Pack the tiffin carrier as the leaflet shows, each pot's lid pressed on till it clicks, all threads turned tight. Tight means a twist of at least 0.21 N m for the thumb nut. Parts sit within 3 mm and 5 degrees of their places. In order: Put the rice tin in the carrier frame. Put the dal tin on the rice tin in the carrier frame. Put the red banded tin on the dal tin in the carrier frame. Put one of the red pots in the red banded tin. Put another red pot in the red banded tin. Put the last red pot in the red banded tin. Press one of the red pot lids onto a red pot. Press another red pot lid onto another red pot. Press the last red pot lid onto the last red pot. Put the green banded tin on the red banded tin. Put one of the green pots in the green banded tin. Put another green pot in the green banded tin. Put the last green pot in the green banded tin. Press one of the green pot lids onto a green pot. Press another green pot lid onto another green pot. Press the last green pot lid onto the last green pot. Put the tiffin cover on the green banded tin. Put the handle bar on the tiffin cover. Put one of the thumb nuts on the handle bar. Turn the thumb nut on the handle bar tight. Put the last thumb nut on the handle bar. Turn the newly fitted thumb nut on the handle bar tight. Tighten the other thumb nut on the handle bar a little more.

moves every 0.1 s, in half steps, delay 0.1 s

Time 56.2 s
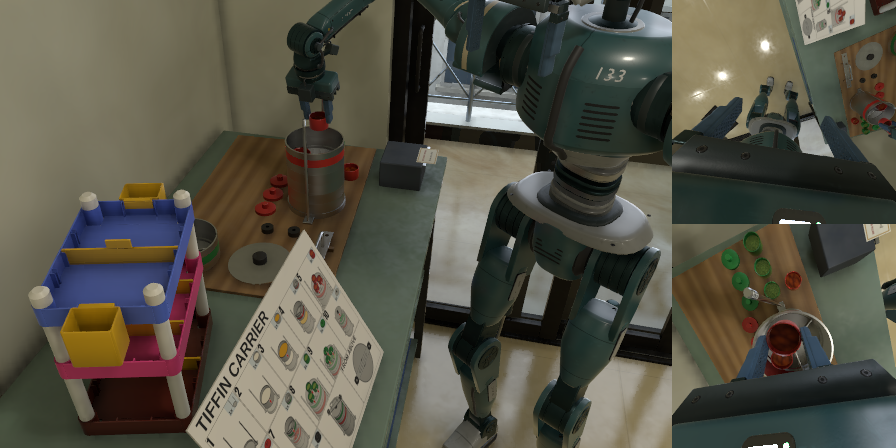C536 R485670584510597524593500462045e533591617 L554582458500600500435500576110e624545436

hold
hold
R497518499
R497540499
R499560498
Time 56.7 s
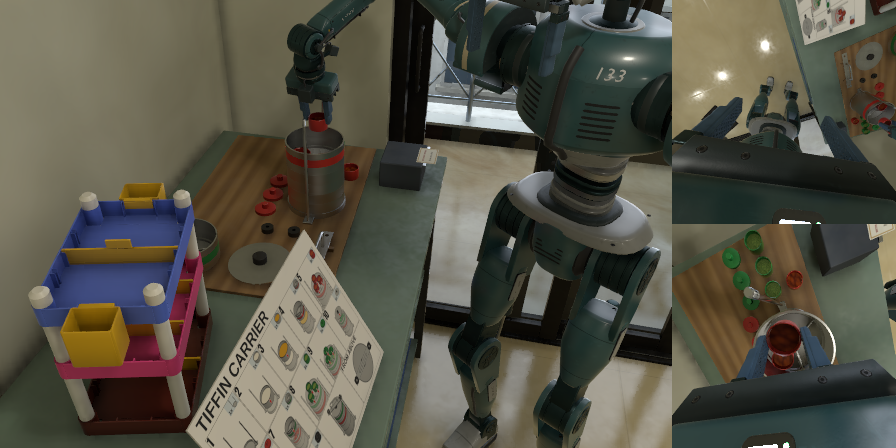C536 R484671584509597524593501462045e533591617 L554582458500600500435500576110e624545436

R500566500500498500500
R500556500
R500538500
R500524500
